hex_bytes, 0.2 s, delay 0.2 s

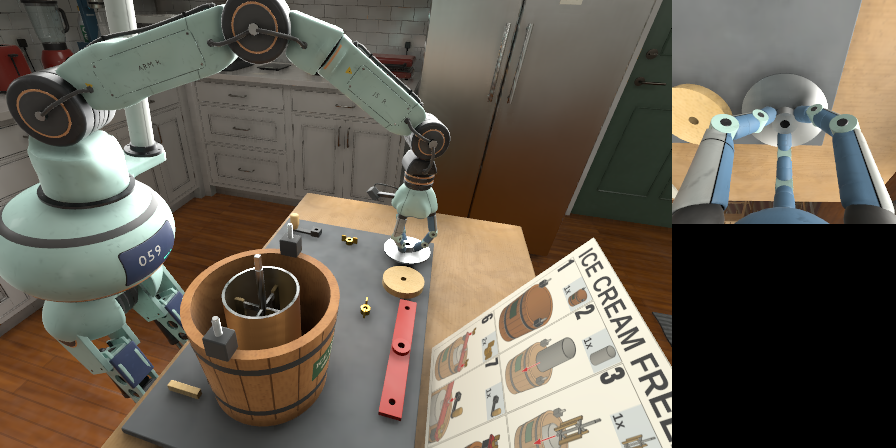R 175 460 660, -1 100 0, 70 0 71, 24, tips 0 -18 146, 18 11 146, -18 11 147. Base. Camera 499, 1 53 85, 100 -2 0

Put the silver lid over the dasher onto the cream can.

7F478D6C6800800800EF4800800800800800800800800800800800800
